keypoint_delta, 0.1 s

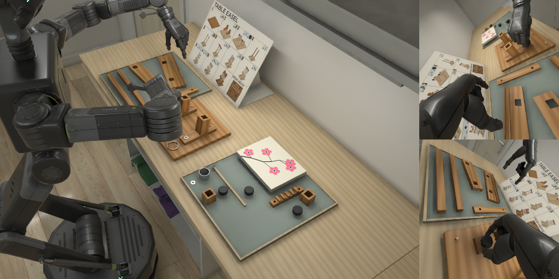R -164 959 1129, 1 100 0, 20 0 98, 15, tips 11 26 124, 19 66 125, 7 45 70, -10 41 62, -22 41 56. L -141 875 1420, 0 100 0, -72 0 69, 56, tips 15 2 124, 15 -95 125, 6 -44 74, -10 -40 66, -22 -39 60. Base. Camera 1887, 0 70 71, 100 0 0

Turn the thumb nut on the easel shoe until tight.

R499499500503500514498500485t507506499i496496499m500500500r500500500l500500500 L500500500503500497496500503t501500500i500499500m500500501r500500500l501500500 B500500500
